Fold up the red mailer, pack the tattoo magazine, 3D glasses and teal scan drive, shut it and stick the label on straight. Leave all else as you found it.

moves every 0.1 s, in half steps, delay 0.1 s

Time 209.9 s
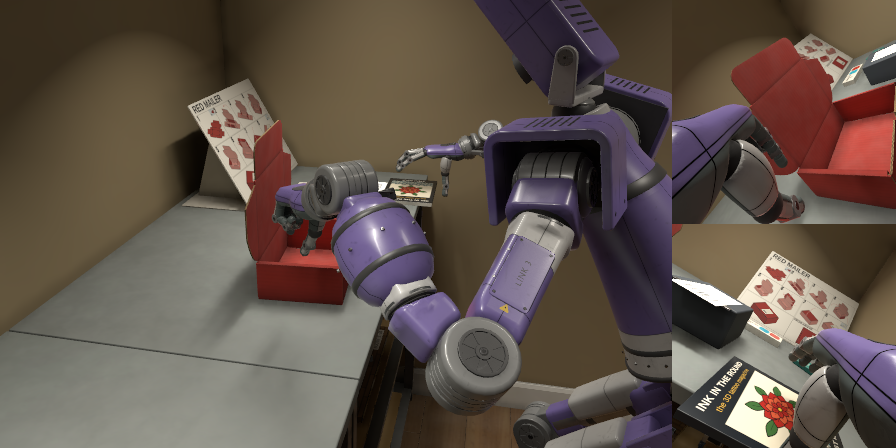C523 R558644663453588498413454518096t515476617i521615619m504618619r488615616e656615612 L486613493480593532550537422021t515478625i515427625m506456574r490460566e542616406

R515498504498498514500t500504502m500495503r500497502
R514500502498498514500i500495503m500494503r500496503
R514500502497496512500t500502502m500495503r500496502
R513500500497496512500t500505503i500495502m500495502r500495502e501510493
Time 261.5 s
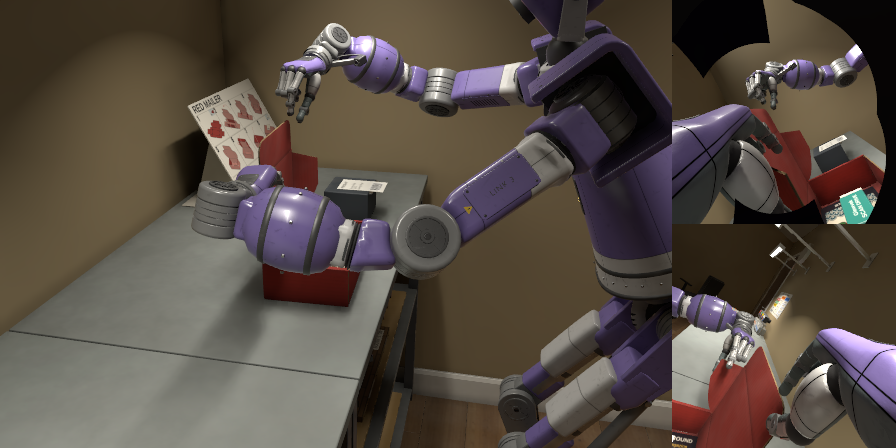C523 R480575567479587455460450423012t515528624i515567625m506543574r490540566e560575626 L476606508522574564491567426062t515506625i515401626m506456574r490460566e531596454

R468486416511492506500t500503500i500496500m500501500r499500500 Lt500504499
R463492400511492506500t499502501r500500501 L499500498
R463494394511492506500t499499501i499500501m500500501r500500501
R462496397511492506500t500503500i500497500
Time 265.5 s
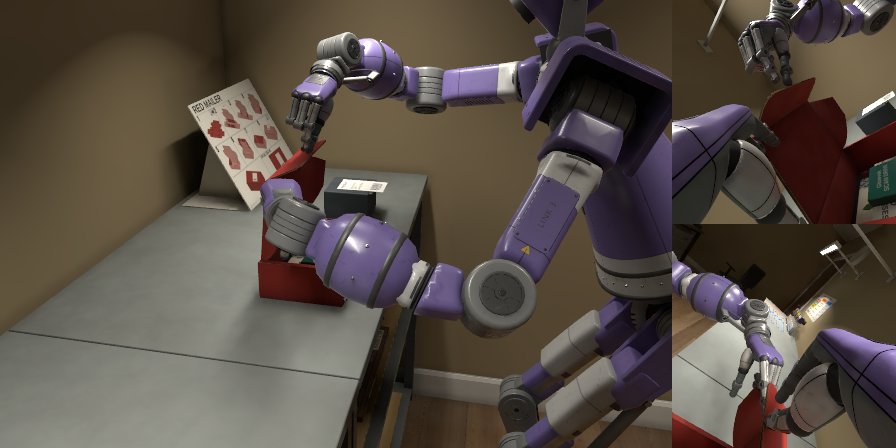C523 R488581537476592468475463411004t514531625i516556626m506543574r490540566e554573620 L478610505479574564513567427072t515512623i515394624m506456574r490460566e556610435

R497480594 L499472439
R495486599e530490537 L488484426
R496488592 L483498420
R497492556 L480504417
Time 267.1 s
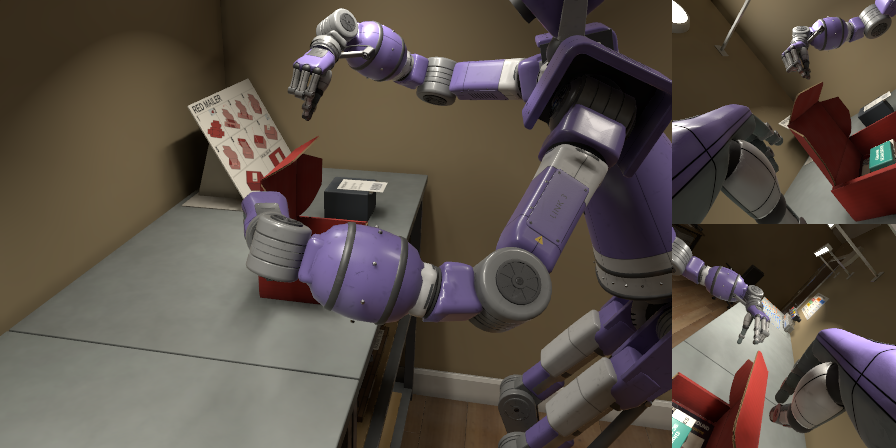C523 R487575562476592468475463411000t515537625i516556626m506543574r490540566e561571628 L475607478479574564513567427089t515512623i520397625m504419624r487433619e555604429

Lm500484500r501477500
Lr500488498
Ri500501500 Lr500493498
Rt500495501i499508502m500500504r500500501
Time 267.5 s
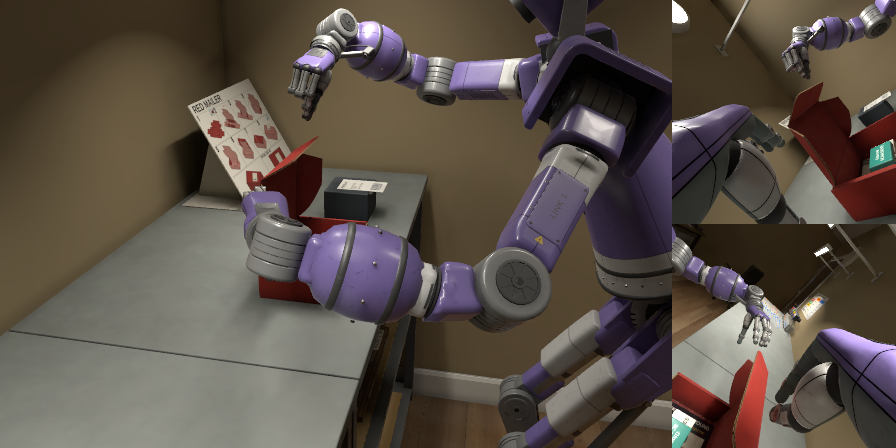C523 R487575562476592468475463411000t515537625i516556626m506543574r490540566e561571628 L475607478479574564513567427096t515512623i521399626m504394625r487394622e555604429

Rt500480503i499523503m499504521r500498513
Rt500464501i502534501m498525542r498512541
Rt500460497i503532498m498548542r497544552
Rt500471495i502524496m499556525r497561538
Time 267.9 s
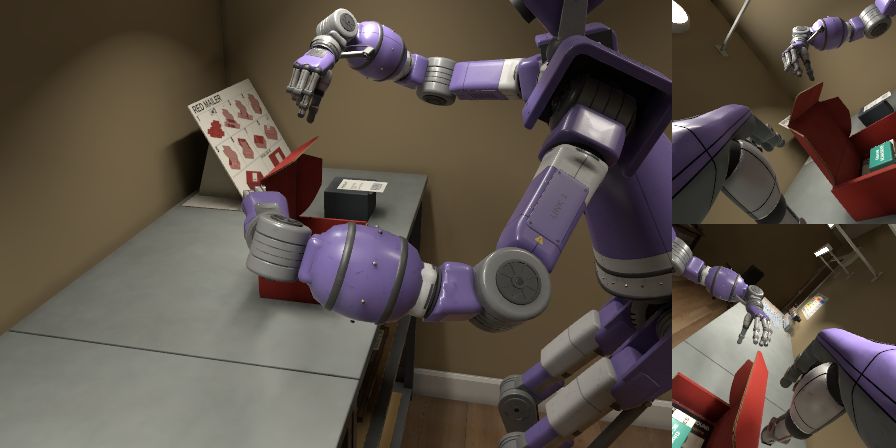C523 R487575562476592468475463411061t515503626i517591628m504568618r488554610e561571628 L475607478479574564513567427096t515512623i521399626m504394625r488393621e555604429

Ri504515496r500547512
Ri503508498m500518500
Rr500512498
Rm500502500
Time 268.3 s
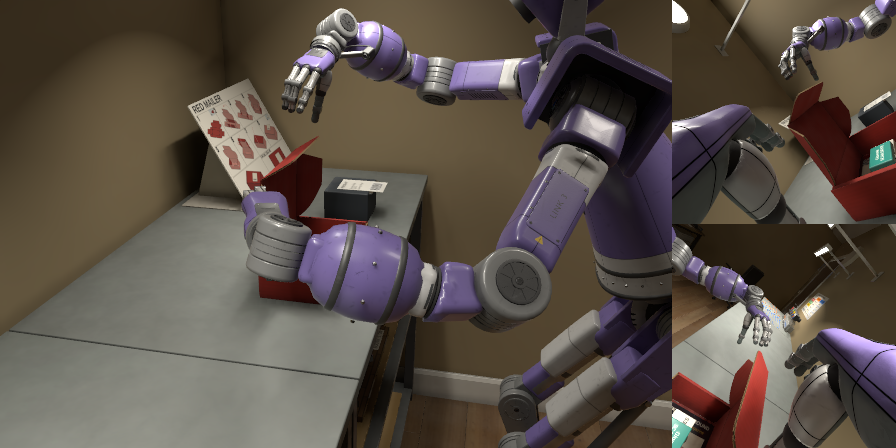C523 R487575562476592468475463411096t515489623i521606624m504606625r488602622e561571628 L475607478479574564513567427096t515512623i521399626m504394625r488393621e555604429

hold
hold
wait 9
R498522529485504507500t500501501i500498501m500498500r500498500 L488480536503508503500i500497499r500502500
R494544560473508512500t500503502m500497500r500497500 L475460571504514505500t500494501i500501500m500502500r500504500
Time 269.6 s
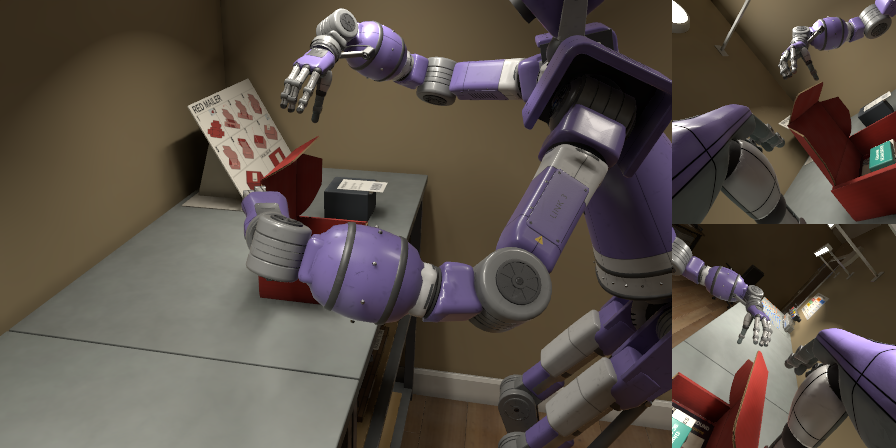C523 R487576564474590465475459412096t515488623i521605624m504606625r487606622e563574629 L474605480480573565511568427096t515512623i521399626m504394625r488394621e553604431

R492556578465510514500i500496501m500496500r500496500 L469452591504518505500t500498501i500499500r500502500
R492554574465510514500t500505501i500496501r500499500 L469452591504518505500t500494501r500504500e437480551
R491556561466510513500t500505501i500498501r500497500 L474458591506516504500t500487503i500502501m500503501
R490556542471510513500t500509502i500496501m500498501r500496500 L481468588504514505500t500497500i500501499m500505500r500504500
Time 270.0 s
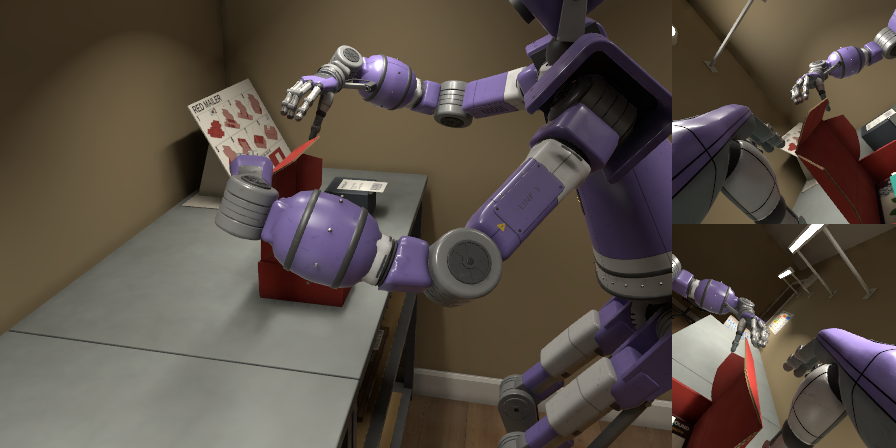C523 R484588579462576446475436428093t515494624i521601626m504602625r487603622e574589633 L468595500487570570499570429090t515504625i521400626m504396625r488399621e539600442

R491552504482506508500t500501500i500498500m500499500e519542489 L495492581503510503500
R491540467493502503500t500506501i500497501m500498500r500496500 L510516566t500503499i500501499m500504500r500503500
R495528456497502499500t500498499i500501499r500499500 L514524544t500498500i500501500m500501500
R499520465499504498500t500502499i500498499m500495500r500496500 L513520529502496499500t500490501i500505501m500503500r500504500
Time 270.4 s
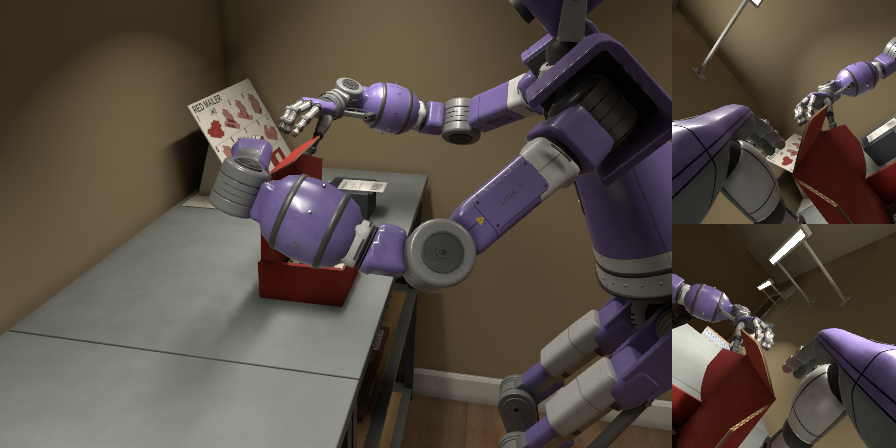C523 R482596575458569441475429435085t515499625i521599626m504600625r488598622e577597630 L468596515489569571495571430086t515503625i521403625m504401626r488402621e537602449

R502512479499504498500t500500499i500499499m500495500 L513512518501494497500t500497500i500503500m500504500
R504506489498506496500t500503500i500495499m500495500r500496500 L510508508501494497500t500495500i500504500m500502500r500505500
R509504491496510495500i500498499m500495500r500497500 L510506502505492496500t500502499i500499499m500502500r500503500
R513506490491512495500t500505500i500496500m500495500r500496500 L514506502507488492500t500498500i500503500m500505500r500504500
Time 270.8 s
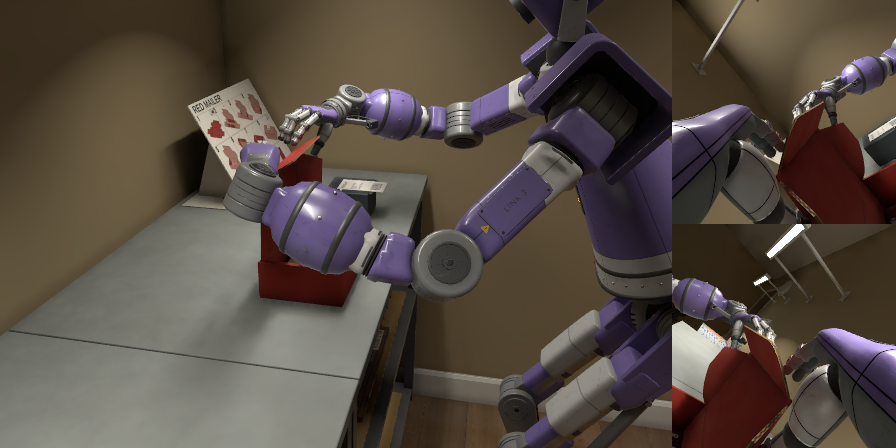C523 R483598572457569442471428437079t515500625i521594626m504595625r488594622e578598630 L470598517487569571499572431076t515497625i521407626m504404625r488407621e539605449

R515506489485516496500i500496500m500495500r500496500 L519504502511484491500t500498500i500504500
R518506487479518498500t501506500m500498500r500495500 L521506503515484489500t500496500i500505500m500505500r500505500
R522508486477516502500t502517500i500491500m500496500 L523508503520486491500i500504500m500505500
R522510486474510505500t502520500i500490500m500495500r500497500 L526510504526490495500t502496500i500503500
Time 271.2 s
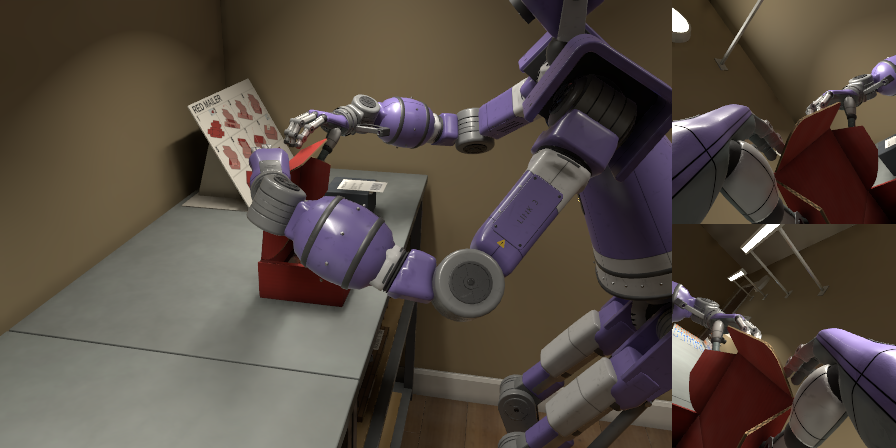C523 R487599569450562439462421452068t513506624i521588626m504589625r488588622e587604632 L475599518483562577513579440069t513496624i521412625m504411625r488412621e549613446

R526512486479498512500t503527497i500486499m500491499 L530514499524502500500m500501500
R529516487487486515500t502496500i500502500m500499500 L533518496519514507500t503488500i500507500m500503500
R533520490495476518500t502489500i501505500 L533522496512524512500t503480499i500512499m500506499
R535526491499468518500t502485500i501506500e495520476 L535526495509532516500m500506499
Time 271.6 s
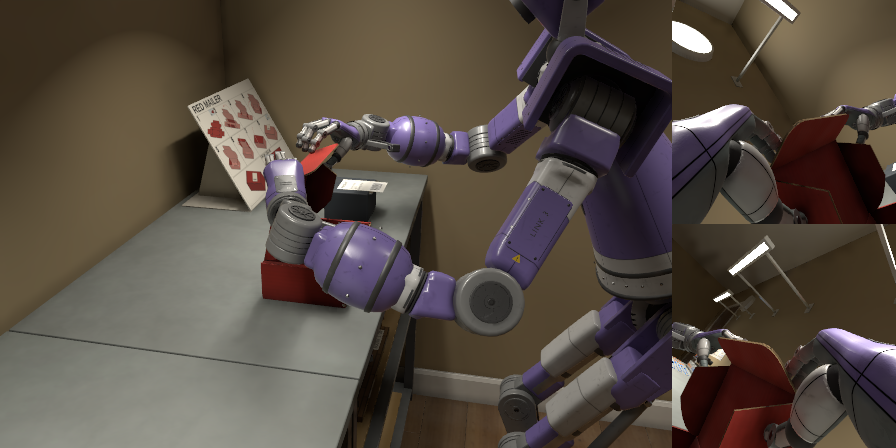C523 R493602567450550429473413458058t514511624i521585626m504585625r488587622e592613625 L482602517487550586506587450057t513488624i521417625m504416625r488413621e554619449

R535526491504466518500t502491500 L535526495506534519500t502505500i500497500m500498500
R532528492506466517500t503495500i500501500m500501500 L534528493503534521500t502509500i500497500m500498501r500502500
R531530490508468518500i499500500 L532532494500532520500t502512500i501496500m500496501r499500500
R529532491510468517500t501501500i499499500m500499500r500498500 L529534496498532519500t502508500
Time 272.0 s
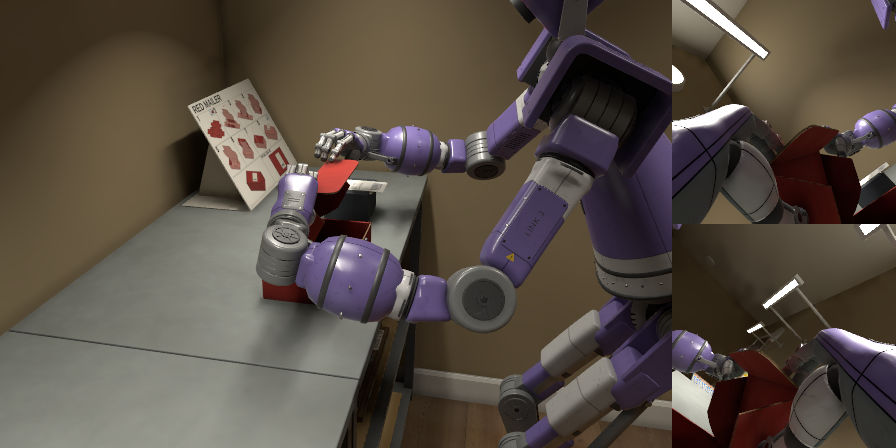C523 R501608565461547421495413450070t515502624i521588625m504586625r488587622e589615622 L489608516501547588482587454063t515492624i521413625m504415626r488414621e552618452

R527534492512468517500t500508500i500496500m500498500r500495500 L527534496495532522500t501506500i501499501m500498500r500499500
R525536493515470518500t500510500i500495500 L525534497495530522500t501503500
R523538494517472519500m500498500r500497500 L524538495493528523500t500499500i500501500m500501500r500501500
R519536494518474516500t501508500i500494500m500497500r500497500 L521536497490526522500t500491500i499505499m500503499r500506500e480486500
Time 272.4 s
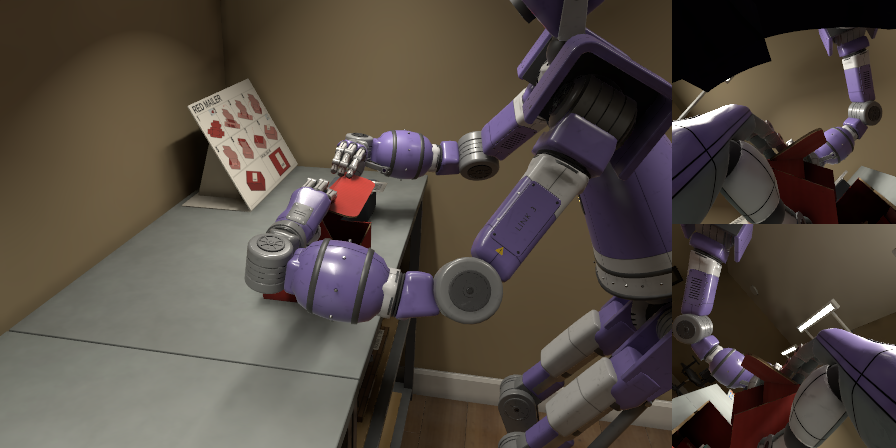C523 R507615563472551419518419443065t515507624i521587625m504586625r488582622e585614620 L495615514511551585460581457070t516498624i522411626m504413626r487413621e547616454

R511524495513484509500 L513524499493516514500t500489500e488488497
Rt500505500i500495500
Rt500503500i499497500 Li500505500m500504500r500502500
Rt500501500m500499500 L500502500500502500500t499493500i500506500r500502500
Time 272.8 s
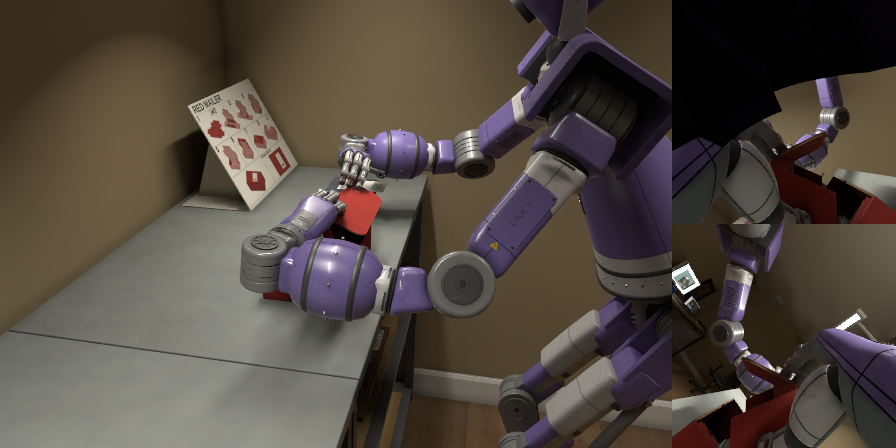C523 R509618563475554420525424441062t515508624i522586625m504584625r488580622e583613620 L497618514514554583452577458063t516492624i521413625m504415625r488419621e546614453

Ri499498500 Lr500502500
Rt499500500 Lm500503500r500502500
Lt499496500
Ri500499500 L500494500t499498500i500503500m500502500
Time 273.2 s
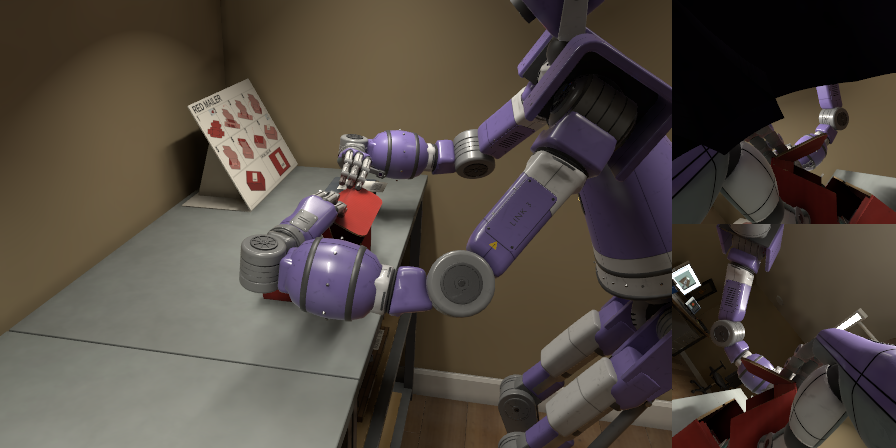C523 R509618563476555420525424440063t515507624i521586625m504584625r488580622e583613620 L497618514515554583452577458061t516491624i521414625m504417625r488421621e546614454

L498460495t500499500i500501500m501500500
L496424486497496499500t501500500i500499500m500498500r500499500
Rt499500500m501500500 L500422491493486494500t500501500i500497500m500497500r500498500
L507448501488476488500i500497500m500497500r500495500
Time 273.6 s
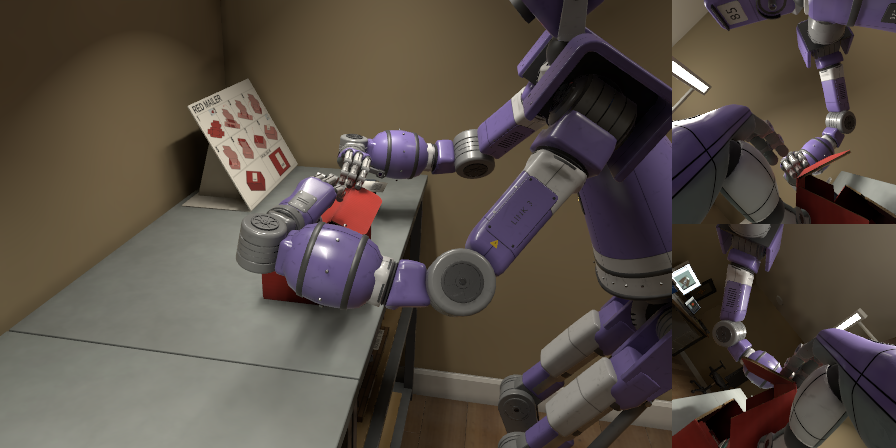C523 R509618563475555420525424440063t515507624i521587625m504584625r488580622e583613620 L497606512512556582455576454062t516492624i521414625m504416625r488421621e546612450

L508472507487470486500t499507500i500493500m500492500r500487500
L508486514484468485500t499502500i500499500m500497500r500493500
L509494516484470485500t499506500i500495500m500494500r500491500
L508496514487470486500t500502500i500498500m500498500r500497500
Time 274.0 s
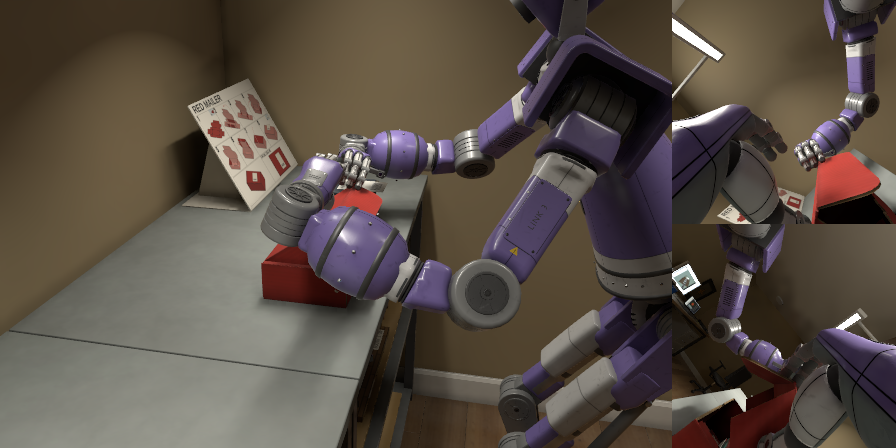C523 R509618563475555420525424440063t515507624i521587625m504584625r488580622e583613620 L498602514502564577473574439070t515496624i521410625m504411625r487411622e552614444

L508496514487470486500t500507500i500493500m500493500r500492500
L509496516484470485500t500502500i500499500m500498500r500498500
L509498516484470485500t500505500i500496500m500495500r500495500e523486463
L509500516485468487500m500497500r500498500
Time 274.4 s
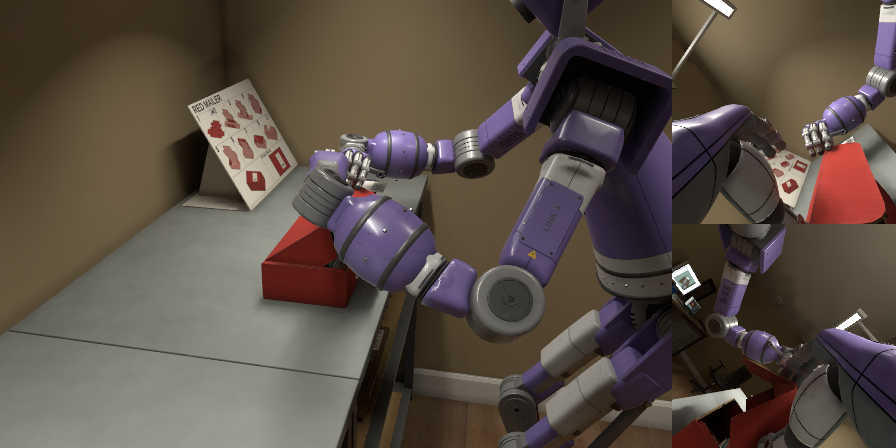C523 R509618563475555420525424440063t515507624i521587625m504584625r488580622e583613620 L500602518492574567499567426082t515502624i521405625m504405625r487404622e559612435

L509500516485468487500m500497500r500497500
L508500518486470484500t500501500i499499500m500498500
L508502518486470484500
L507500516484470485500t500501500i500499500
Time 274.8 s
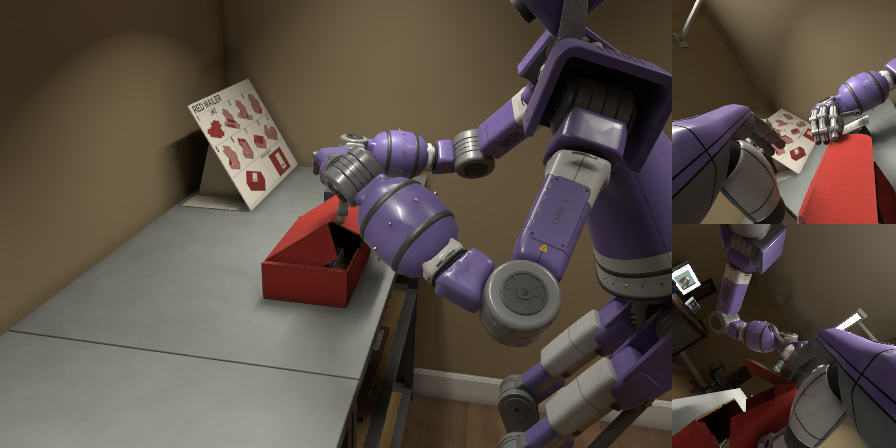C523 R508618563475555420525424440063t515507624i521587625m504584625r488580622e583613620 L502603521486582555524557421088t515505624i521402625m504401625r487401622e560608429

L507500516484470485500
L508500518484470485500r500499500
L508502518484470485500
L507502516484468485500m500499500
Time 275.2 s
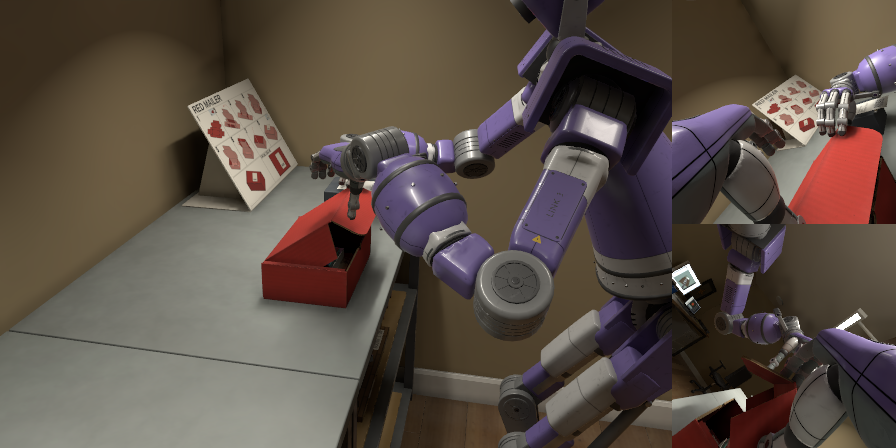C523 R509618563475555420525424440063t515507624i521587625m504584625r488580622e583613620 L503603524485590541547543423090t515506624i521401625m504401625r487400622e556605430

L506502517484468485500
L506500517484470485500
L506500519483470486500
L506502517483470486500t500501500i500499500r500499500
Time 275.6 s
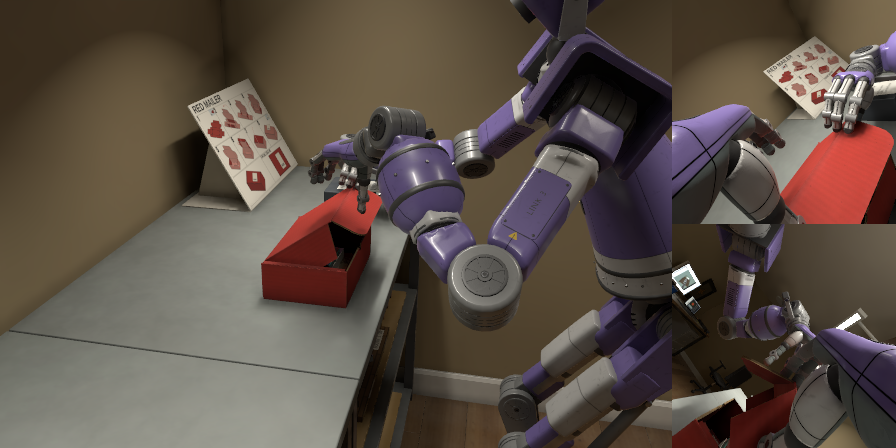C523 R509618563475555420525424440063t515507624i521587625m504584625r488580622e583613620 L505603527487595529565531431090t515506624i521401625m504400625r487400622e550606436

L506502519484468485500
L506502517484470485500
L506504517483470486500
L504504518483470486500m500499500
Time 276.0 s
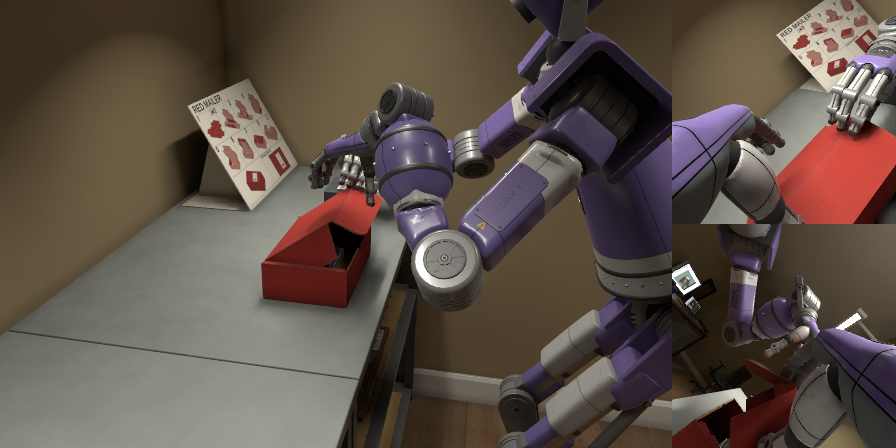C523 R509618563475555420525424440063t515507624i521587625m504584625r488580622e583613620 L506604530493599513584513447092t515507624i521400625m504400625r487399622e539606452

L505506520483470486500e457478559
L506510519484470485500e456464544
L504518514486474489500e467464528
R499498503t500499500 L501526513489480490500t500499500i500501500r500501500e478474519
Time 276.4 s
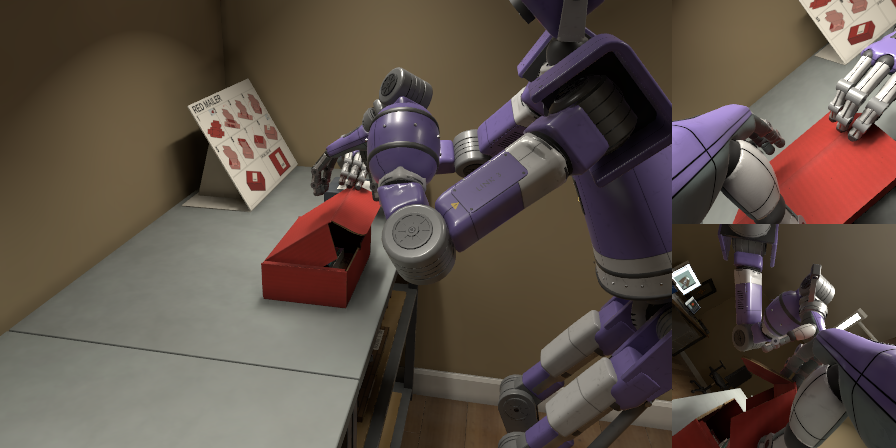C523 R509618563475555420525424440064t515507624i521587625m504584625r488580622e583613620 L508607534501600501594499466092t515507624i521400625m504400625r487399622e530600462

R495484518t500500501i500499500 L497538508493488494500t500495501i500504501m500501500e492484497
R491470533t500499500i500501500m500501500r500501500 L495546502t500499500i500501500m500502500e502492479
R492476526t500499500i500502500m500502500r500502500 L496530500e502498481
Rt500496500i500504500m500506500r500507500
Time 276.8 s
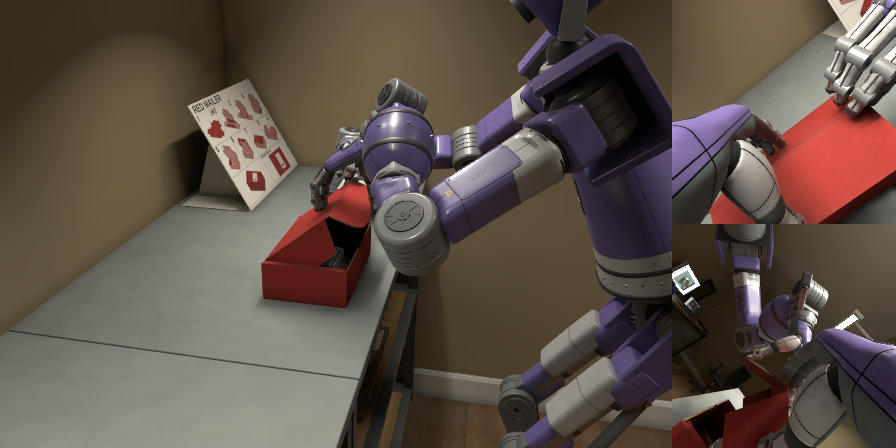C523 R507614568475555420525424440065t515506624i521588625m504585625r488580622e581610622 L507614535504600498596496472089t515505624i521401625m504401625r487400622e529597460

Rt500494500i500506500m500508500r500513500
Ri500504500 L502502499
hold
R493500499 Li500501501
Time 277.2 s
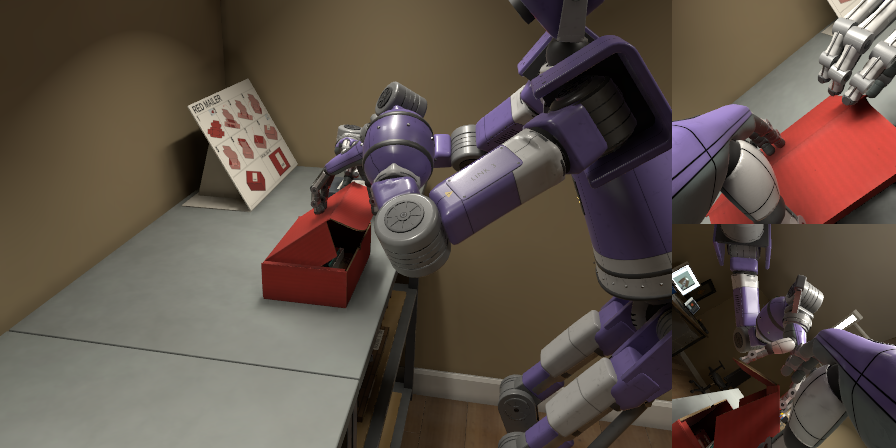C523 R507614568475555420525424440077t515501624i521593625m504593625r488593622e581610622 L507614535503600498596496471090t515505624i521400625m504401625r487400622e529598460

R455494498
R415488497502502499500t500501500i500499500e419462467 Li499502501
R404488487506510493500e421458468
R415494477510520484500r500499500e447468476 Li500503500
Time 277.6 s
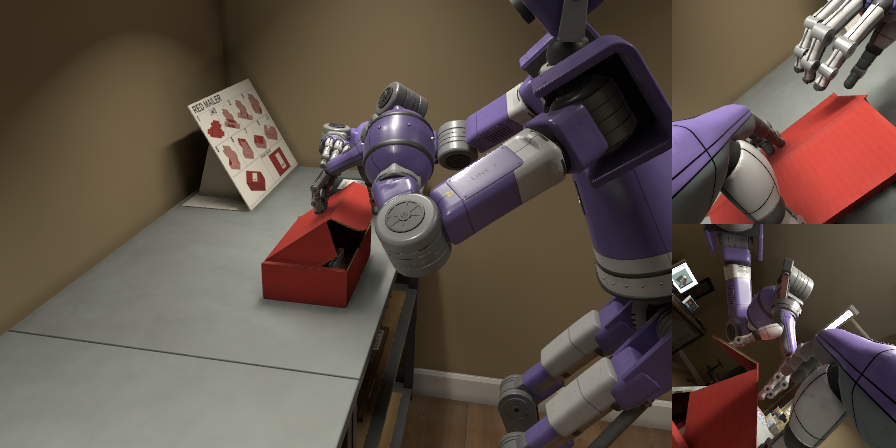C523 R493612566475556421522424439077t515501624i521592625m504593625r488593622e568604616 L507614535503600498596496471090t515506624i521400626m504401625r487400622e529597460

R437502474513526481500t500505501i499497501m500498500 Lm501501500
R450504472515530480500t500502500i500498500r500498500
R461508472515530480500t500504500i500498500m500499500
R465508472515530480500t500499500i500500499m500498500 Lm500501500
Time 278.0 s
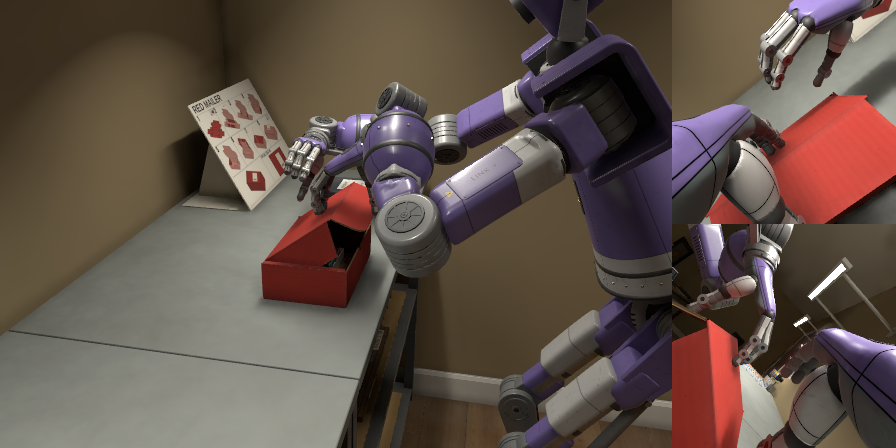C523 R481613561470568433498429429071t515504625i521590626m504591625r488592622e565602615 L507615534504600498596496471090t515506624i521401625m504401625r487400622e529598460

R467508471514532478500t500502500i500499500r500499500
R467508471514532478500t500500499m500498500r500498500 Li500503501
R467508471515530480500t500503500i500497500
R467510471515530480500t500501500i500499500m500498500
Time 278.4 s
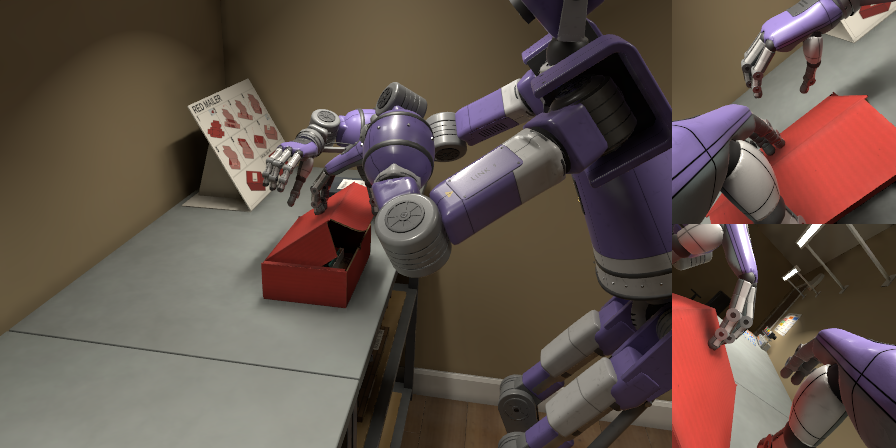C523 R474616555469580448471440425068t515505624i521588625m504589625r488590622e564600615 L507614535504600498596496471090t515506624i521401625m504401625r487400622e529598460

R464508470513530481500r500499500
R464510470512530479500i500499500r500498500e473466495
R466512469514530478500i500499500
R468520473515528480500 Li500504500
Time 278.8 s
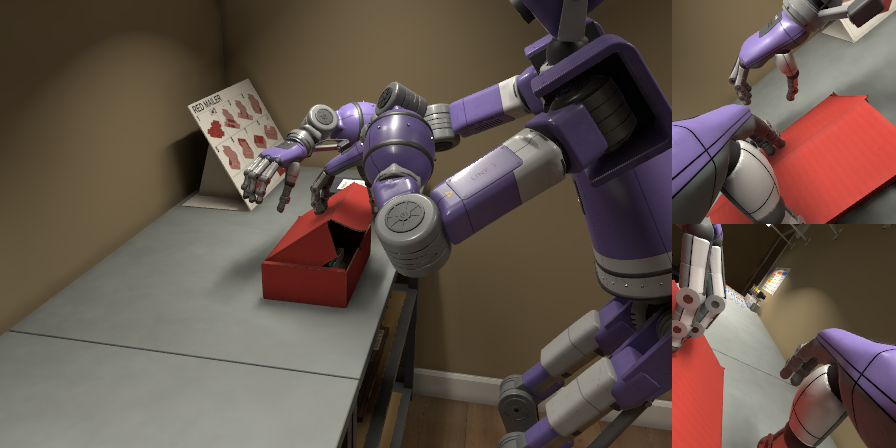C523 R467618550472588462449452428066t515506624i521587625m504588625r488588622e560596614 L507614535503600498596496471090t515506624i521401625m504401625r487400622e529597460

R478542475510522484500m500499500
R490564483508516490500 L500504500t500497500i500501500r500502500
R504570489 L503512501506500513500t500493501i500504501m500503500r500507500
R513558494502504499500 L506520499510500526500t500492501
